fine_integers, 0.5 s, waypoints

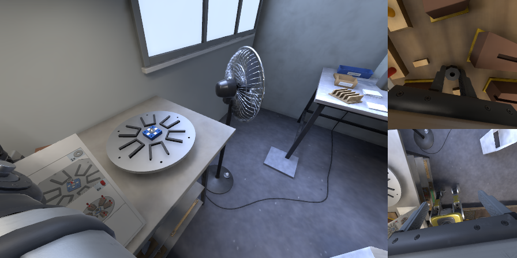R 375 -149 1286, 0 0 -100, 0 -100 0, 110. L 65 618 904, 0 0 -100, 59 81 0, 29. Base. Head 28 41. Camera 115 40 1352, 67 36 -65, 47 -88 0
37537,-14898,128564,-31411,4,-6,11000,6531,61842,90404,9731,29857,-31,2864,0,0,0,4904,7081

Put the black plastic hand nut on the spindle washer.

37532,-14899,128569,-31411,3,-5,11000,7470,61234,94657,9731,29859,-29,109,-6,-3,3,4887,7073
